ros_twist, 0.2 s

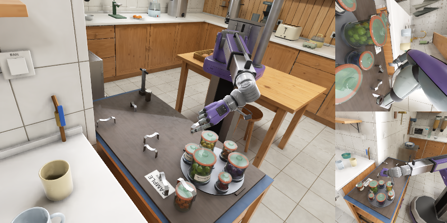R 711 227 179, 3 -65 -76, 100 5 0, 57, tips 14 -4 123, 17 103 119, 7 32 70, -8 28 65, -17 31 57. Base. Camera 1367 521 674, -69 -49 -54, -63 77 11

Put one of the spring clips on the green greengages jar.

twist: {linear: {x: 0.157, y: 0.162, z: 0.029}, angular: {x: 0.01, y: 0.02, z: 0.31}}
gripper: {position: 0.042}
thumb: {thumb_x: 0.000, thumb_y: 0.000, thumb_z: 0.000}
index: {index_x: 0.000, index_y: 0.000, index_z: 0.000}
middle: {middle_x: 0.000, middle_y: 0.000, middle_z: 0.000}
ring: {ring_x: 0.000, ring_y: 0.000, ring_z: 0.000}
little: {little_x: 0.000, little_y: 0.000, little_z: 0.000}
cmd_vel: {linear: {x: 0.000, y: 0.000}, angular: {z: 0.00}}
